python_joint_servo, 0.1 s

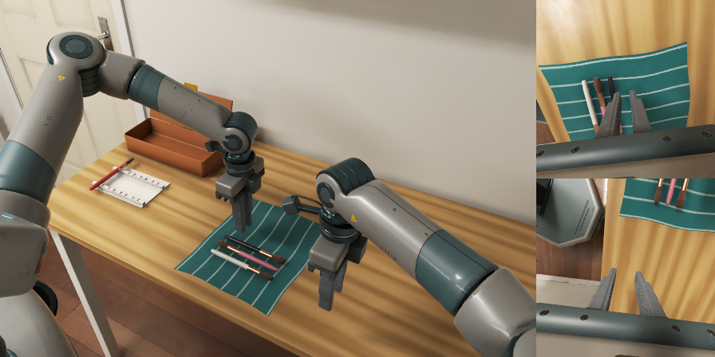R joints 99 18 -88 104 -81 93 -25, 543 -11 113, 0 0 -100, 94 35 0, 36. L joints -57 135 46 110 106 -65 -18, 570 302 46, 0 0 -100, 94 34 0, 17. Torso joints 550. Base. Camera 140 -330 778, 49 61 -61, 78 -63 -1
right.servo_j([1.728, 0.322, -1.530, 1.811, -1.407, 1.621, -0.430])
right.gripper.move(0.036)
left.servo_j([-0.993, 2.354, 0.798, 1.918, 1.852, -1.133, -0.315])
left.gripper.move(0.017)
torso.move(0.550)
base.move(0.000, 0.000, 0.000)

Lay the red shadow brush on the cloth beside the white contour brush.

left.servo_j([-0.920, 2.239, 0.779, 1.936, 1.856, -1.207, -0.481])
